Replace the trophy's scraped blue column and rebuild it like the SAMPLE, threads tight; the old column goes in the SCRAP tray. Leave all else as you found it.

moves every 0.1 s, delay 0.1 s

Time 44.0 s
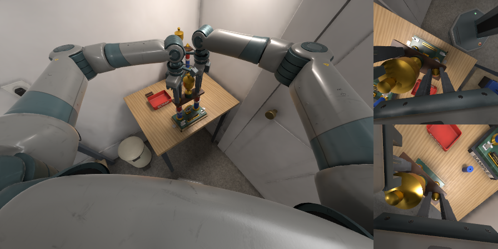C560 R516631383500600500523500597026e582557330 L488631364500600500477500403025e405566345

R501499498500434500500 L500499499500433500500
R501499498500430500500 L500499499500431500500
R501499498500430500500e497500501 L500499499500430501500
R501499498500430500500 L500499499500430501500
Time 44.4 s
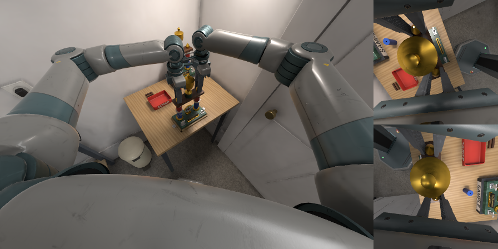C560 R516631383500600500456500590026e582557330 L488631364500600500544500410025e405568345

R501499499500430500500 L500499498500430501500
R500499499500429500500e496500501 L500499498500430500500
R500499499500429500500 L500499498500430500500
R500499499500454500500
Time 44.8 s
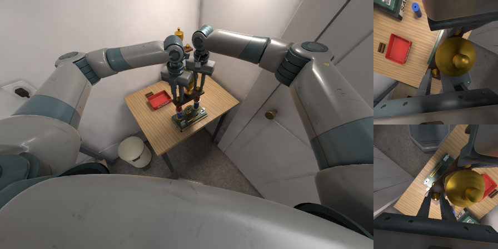C560 R516631383500600500402500518026e582556330 L488631364500600500598500481025e406572344

R500499499500497500500 L501499498500497501500e504498502
R500499499500538500510e497500501 L501499498500537501510e503491503
R500499499500560500508 L501499498500560500508
R501499499500568500500 L501499499500567500500
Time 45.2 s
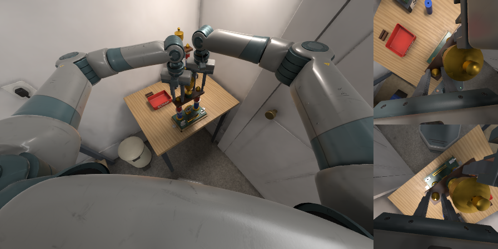C560 R516631383500600500403500526036e582556330 L488631364500600500597500474035e406571344

R501499498500569500500e498503500 L500499499500569500500
R501499498500568500500 L501498499500569500500
R501499498500568500500 L501498499500568500500
R501499498500568500500e497501501 L501499498500568500500
